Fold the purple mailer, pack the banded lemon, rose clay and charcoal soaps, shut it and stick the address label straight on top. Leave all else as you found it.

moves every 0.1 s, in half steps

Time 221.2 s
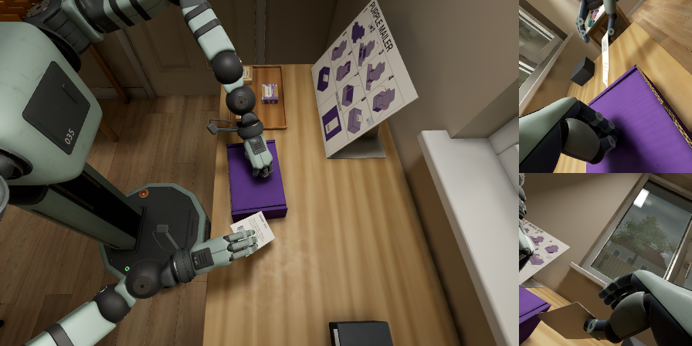C563 R491641280567562541568427500034t512516605i517563605m503563605r489564602e401607212 L498655330502600496456505590000t511465601i520460605m503459604r489458602e455577408

L452510499507522504500m499498502
L450510497507522504500t499499501i499501500
L453510497507522504500m500498502
L460510498504518504500
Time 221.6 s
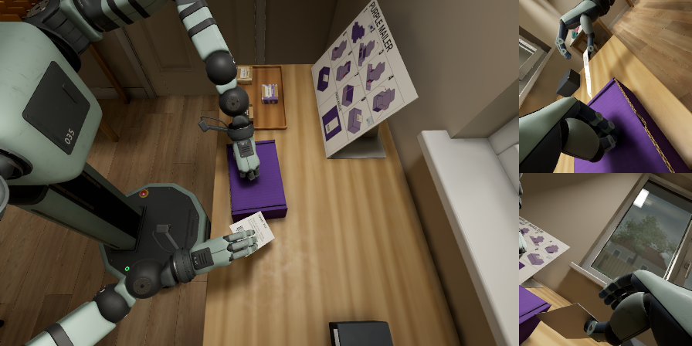C563 R491641280567562541568427500035t512515604i517563605m503563605r489564602e401607212 L490655329501600500470500595000t510465602i519460605m502460604r489458602e455574407

Rt500500501 L469510501504514504500
L477510504503508503500
hold
L489510503
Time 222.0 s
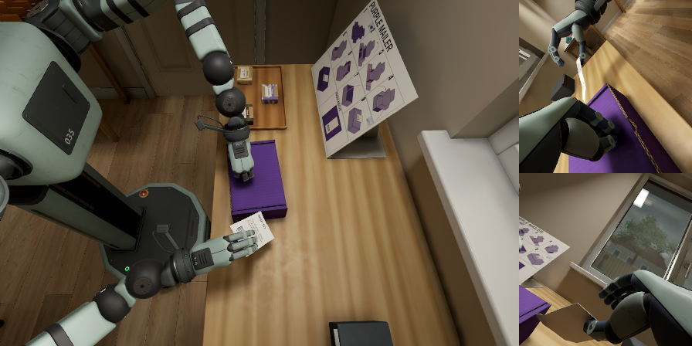C563 R491641280567562541568427500035t512515605i517563605m503563605r489564602e401607212 L488655328500600501474499597000t510465602i519460605m503460605r489458602e454573407

Rt501500500 Lt499502500i500499500m499496502r500498500
Lt499505500i500495501m499493502r500495500
L492512503t499507501i500493501m499491502r500494500
Li500492501m499490502r500495500
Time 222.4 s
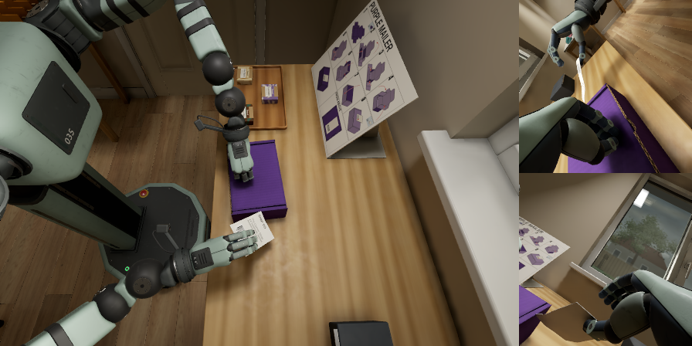C563 R491641280567562541568427500035t513515605i517563605m503563605r489564602e401607212 L487656328500600501474499597000t510470602i518458604m503457604r489453602e454573407

Lt500506501i500489501m499488502r500495500
Rt500501500 L494510503t501503501i500488501m500488502
Lt502502501i500487501m500488502
Lt503505502i499485501m501487503r500496500
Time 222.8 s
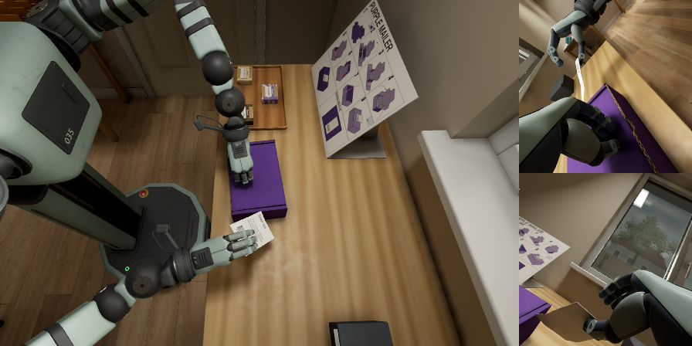C563 R491641280567562541568427500035t513516605i517563605m503563605r489564602e402607212 L487656329500600501474499597010t509472603i518450604m503449604r489449602e454573407

Lt504506502i499487501m502488503r500496500
Lt505509502i499487501m502487502r500494500
Lt504510501i499489500m502486501r500495500
L494510503t504510501i499490500m501487501r500495500
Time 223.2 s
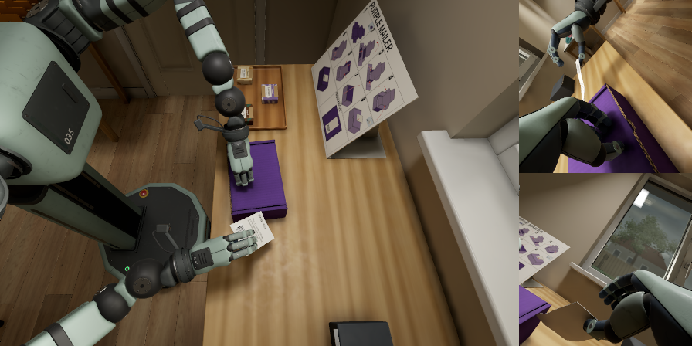C563 R491641280567562541568427500034t513516605i517563605m503563605r489564602e402607212 L487656328500600501474499597027t514478604i517437604m505439604r489443602e454573407

Lt503513501i499489500m502486501r500494500
L494510503t502512501
Rt500499500 Lt501511501i500495501
Lt500512500i500495500m501490501r500495500
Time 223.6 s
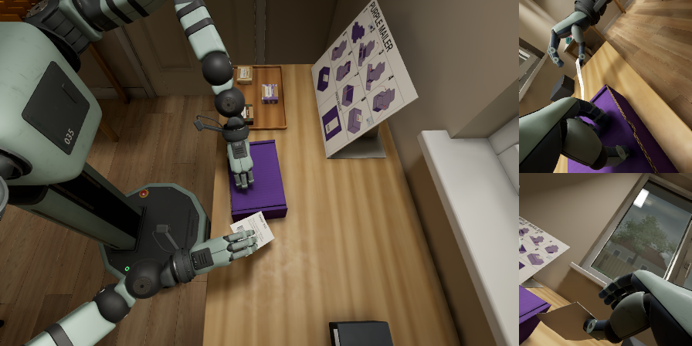C563 R491641280567562541568427500035t513516605i517563605m503563605r489564602e401607212 L487655328500600501474499597043t515486605i516429605m506432604r489438602e454573407

Rt499499500 Lt500512499m499490501r500494500
Lt499510499i501497500m499491502
Lt498496500i501501501m498496502
Lt499476497i501512500m498504501
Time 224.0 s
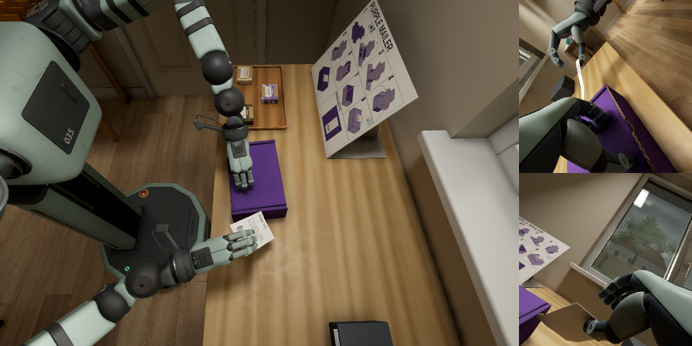C563 R491641280567562541568427500035t512515605i517563605m503563605r489564602e402607212 L487656328500600500475500597052t514493605i517427605m505430604r489432602e454573407

Lt501460491i500522498m499509500
Lt503459485i500526495m499511498
Lt499514502i501498500m499500501
L500508511501500501500i501487502m499497502
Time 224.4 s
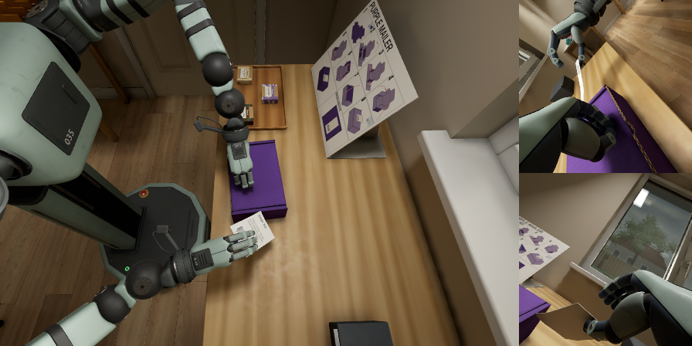C563 R491641280567562541568427500035t512515605i517563605m503563605r489564602e401607212 L487656328500600500475500597015t514468601i517443604m504437603r489432602e455574407

Rt501500500 L507508513499500501500m499495503
L517512511497500500500i500491502m499495503
L523512511t499507501i500494501
Rt500501500 L526512513t497507500i500499500m499495502
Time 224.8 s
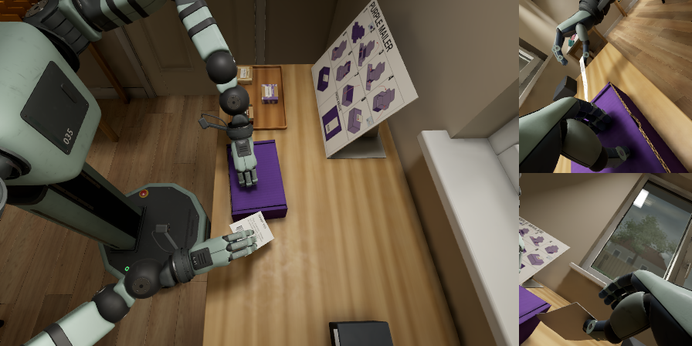C563 R491641280567562541568427500035t513515605i517563605m503563605r489564602e402607212 L490655329501600498475502597042t516487604i518431606m503434605r489432602e455574408

L527514512
L530512512t495505500
L532512513i500501500m499496502
L533512512t496501500m499496502
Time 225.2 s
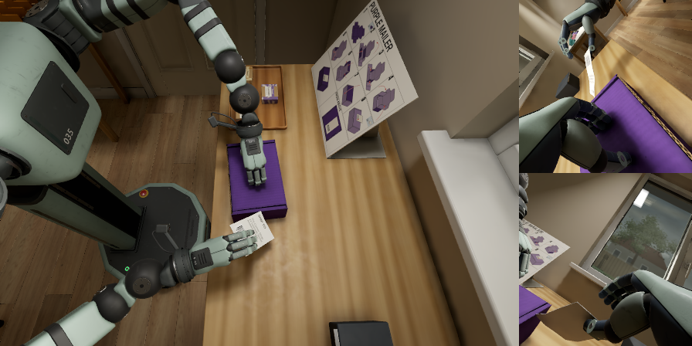C563 R491641280567562541568427500034t513516605i517563605m503563605r489564602e402607212 L496655330500600498476502597047t513492604i518433605m504433605r489432602e455575406

L534512510
L537512510t497498500
L540512510
L541512509501498501500t499497500
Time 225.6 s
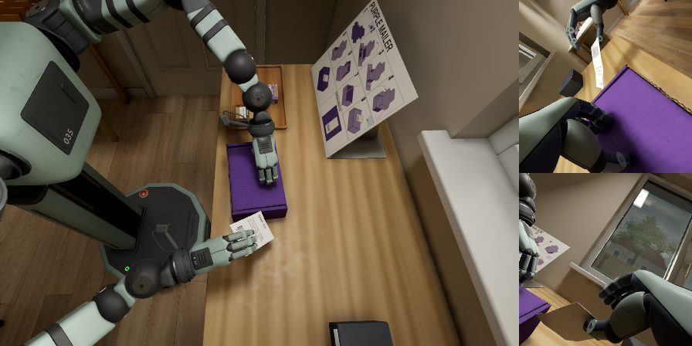C563 R491641280567562541568427500034t513516605i517563605m503563605r489564602e402607212 L503655331500600498476502597046t512491604i518433605m504433605r489432602e456576403

L544512509t499497500
Rt500500499 L536512509t499496500
Rt500499499 Lm499496501
L504514507t499497500
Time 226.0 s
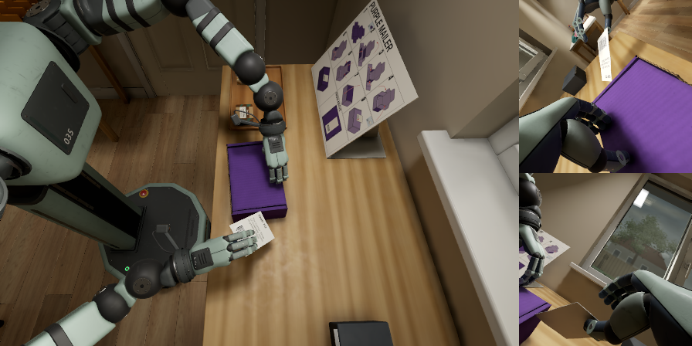C563 R491641280567562541568427500035t513516604i517563605m503563605r489564602e402607212 L509655331500600498475502597044t512489605i518433605m504432605r489432602e457578400

Lt499497500
hold
Rt500500501 L500500503500500500500
L500496503501500501500
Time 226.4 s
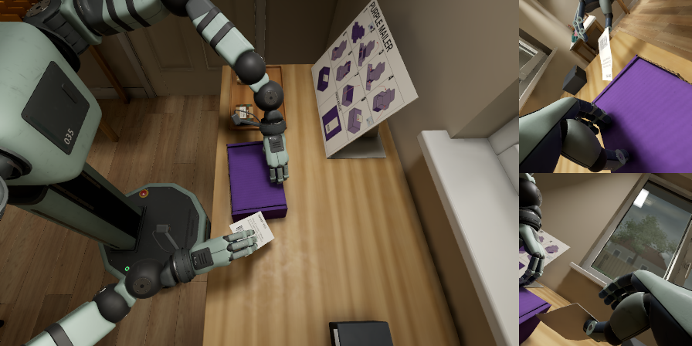C563 R491641280567562541568427500036t513515604i517563605m503563605r489564602e402607212 L509654331500600498475502597043t512488605i518433605m503430606r489432602e457578400

L499488504m499499501
L496466504500496500500t501501500
L494440503497490497500m500502500
Rt500501500 L494432503496482496500m501503499
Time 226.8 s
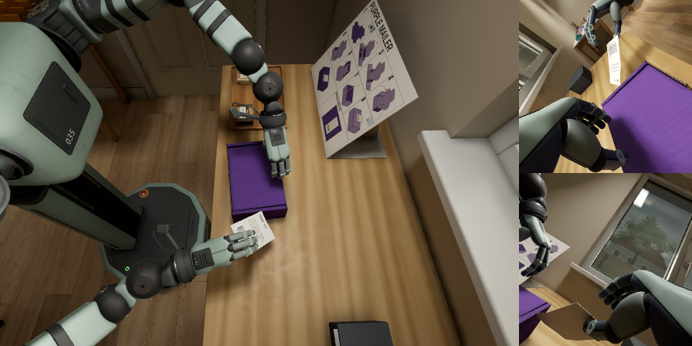C563 R491641280567562541568427500035t513515605i517563605m503563605r489564602e401607212 L509646332501600497470503595043t512488605i518433605m502430606r489432602e456573401

L493442507493474496500
L488458522491472495500
L479470537491472495500
L462480558493474496500
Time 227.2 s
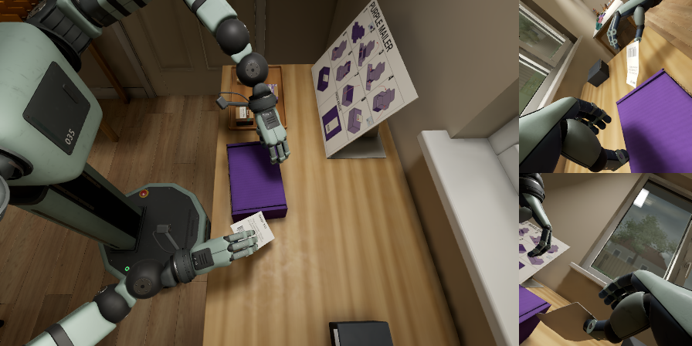C563 R492641280567562541568427500035t513516605i517563605m503563605r489564602e401607212 L506638337506600492452510587043t512488605i518433605m503432605r489432602e451568411

L450482577493474496500e456494593
Rt499500500 L445486588493474496500
L442490591493478496500
L442492588494480497500
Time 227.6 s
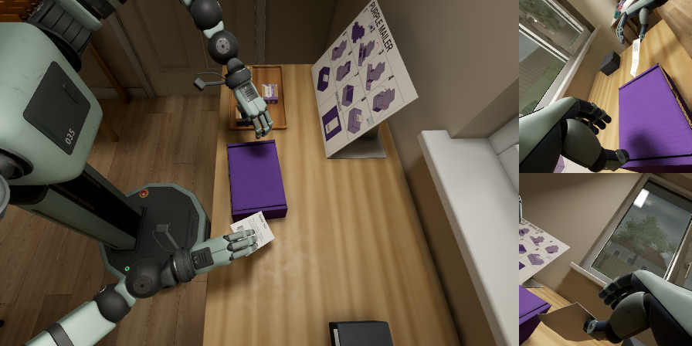C563 R491641280567562541568427500035t512516605i517563605m503563605r489564602e401607212 L495635355510599488438516577043t512488605i518433605m503432605r489432602e440566431

L443494589494482497500
L445496588494482497500
L445498588497484497500
Rt501500500 L459498561499490499500
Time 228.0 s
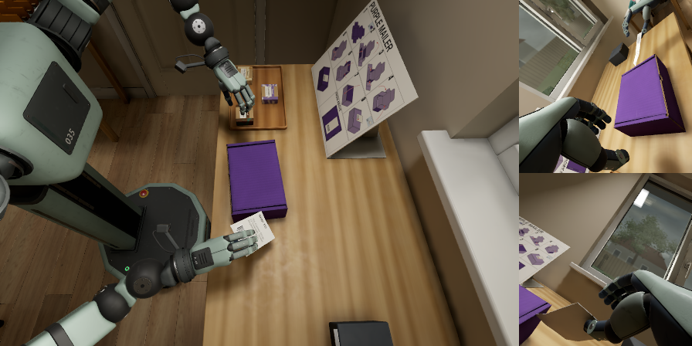C563 R491641280567562541568427500035t512516605i517563605m503563605r489564602e401607212 L484635373514598486429520568043t512488605i518433605m503432605r489432602e423570449

L482500525
hold
L503500497500500500500
hold
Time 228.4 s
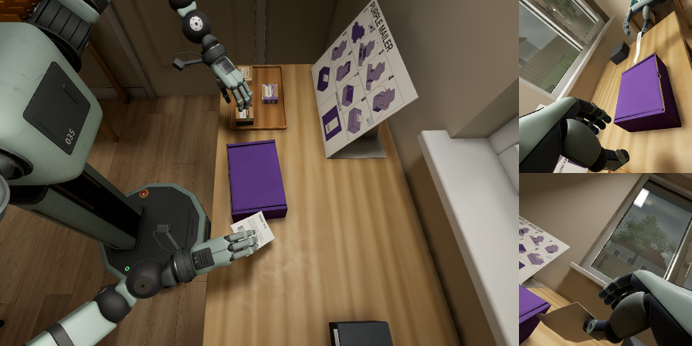C563 R492641280567562541568427500035t513516605i517563605m503563605r489564602e401607212 L484635374514598486429520567043t512488605i518433605m503432605r489432602e420571452

hold
R494498500i500498500m500498500r500499500 L496498502
R496498499t500505499i500497499r500495500
R496498499t501514498i500493499m500496499r500493500
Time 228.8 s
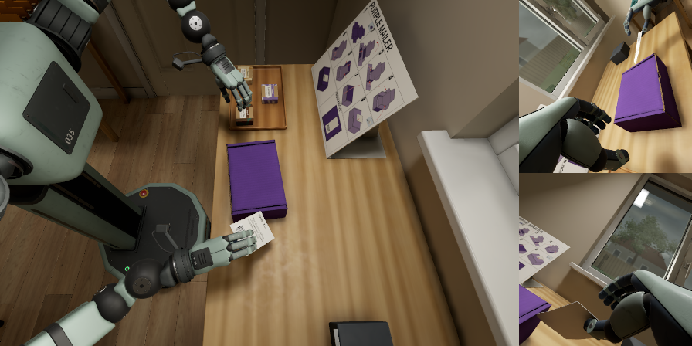C563 R491641280567562541568427500030t513518604i517561605m503561605r489561602e401607212 L483635374514598486429520567043t512488605i518433605m503432605r489432602e420571452

R496498499t501517496i500491498m500496498
R494498497t502520494i500489498m500494498
Rt501513495m500496499
R496498499t501509497i500495499
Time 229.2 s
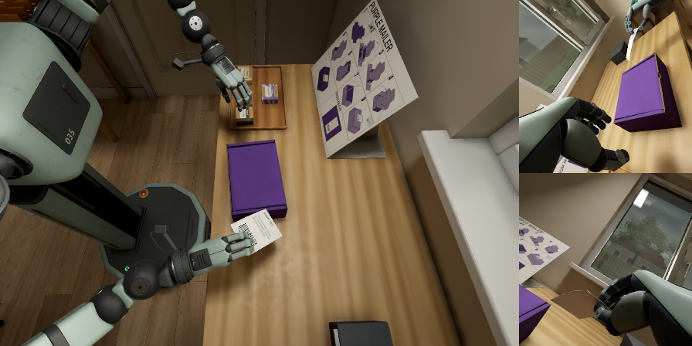C563 R491641280567562541568427500002t514538599i517550603m503556603r490557602e401606212 L483635374514598486429520567043t512488605i518433605m503432605r489432602e420571452

R497498497t500501500i500499500
R496498496t500497501i500502500m500501500
Rt500503500i500495499m500495500r500499500
R496498499t500505499m500494500r500496500
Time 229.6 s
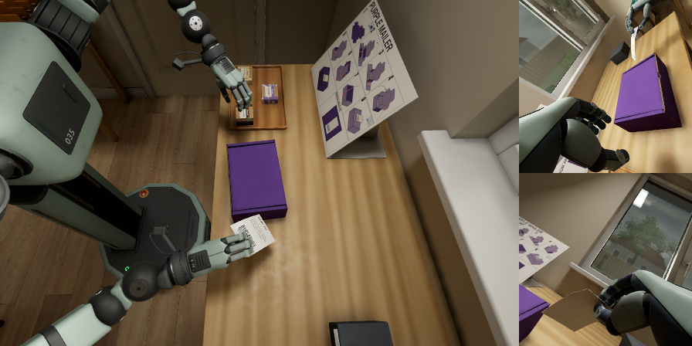C563 R490641279567562541568427500000t514538600i517548603m503553604r490556602e400606212 L483635374514598486429520567043t512488605i518433605m503432605r489432602e420571452

R496498499r500493500
Rt500506498i500494498m501495499r500493500
Rt500506498i500493498r500494500
Rt500507498
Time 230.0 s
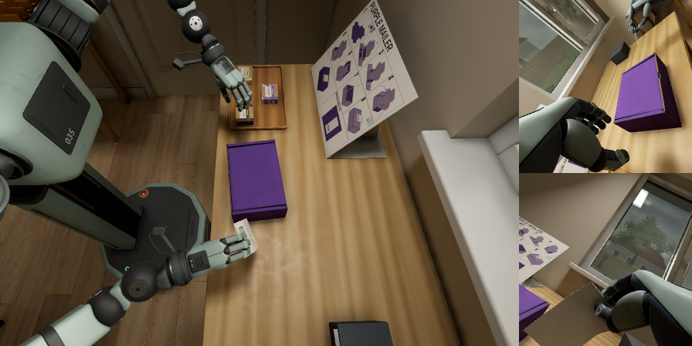C563 R490641279567562541568427500000t514539600i518548604m504549604r489548602e400605211 L483635374514598486429520567043t512488605i518433605m503432605r489432602e420571452

Rt500507497i499492498m500498500
Rt501508496m500497499r500498500
Ri499491497m500496499r500498500
Rt501509496r500498500
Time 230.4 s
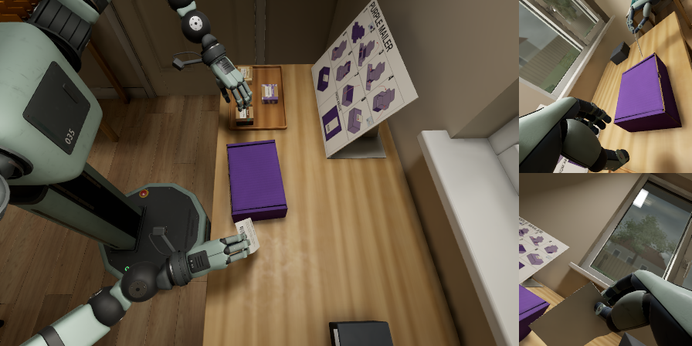C563 R490641279567562541568427500000t514540600i517547604m504548604r489546602e400605211 L483635374514598486429520567043t512488605i518433605m503432605r489432602e420571452

Ri500490496
R497498500r500499500
R496498499
Rt501510496m500497499r500499500
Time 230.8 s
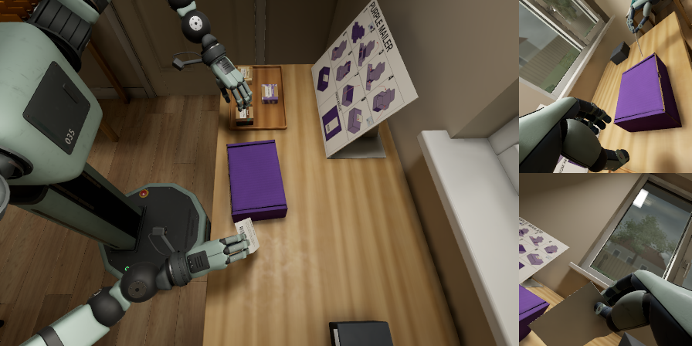C563 R490641279567562541568427500000t514540600i517547604m504548604r489545602e399605211 L483635374514598486429520567043t512488605i518433605m503432605r489432602e420571452

hold
hold
hold
R499476504496504493500
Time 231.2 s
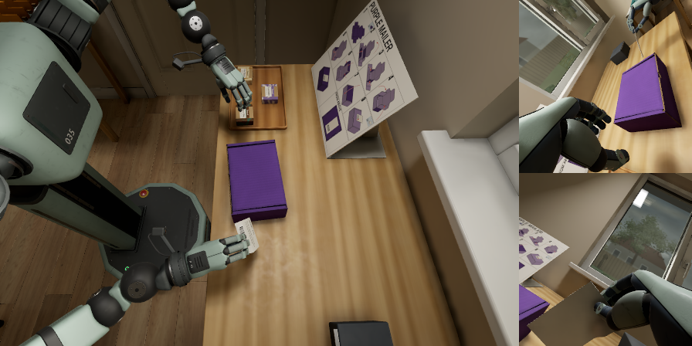C563 R490640279567562540568426500000t514540601i517547604m504548604r489544602e399605211 L483635374514598486429520567043t512488605i518433605m503432605r489432602e420571452

R499454510491510489500
R499442513490512485500
R498446511491512486500t501510495i500489496m500496499r500499500
R497466509495508490500
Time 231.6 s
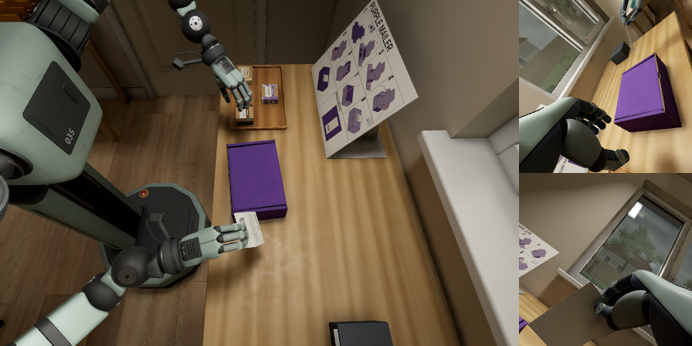C563 R490629281576557530560420500000t515540601i518547605m504548605r489544602e401606212 L483635374514598486429520567043t512488605i518433605m503432605r489432602e420571452

R497488503498502496500
hold
hold
B500501499
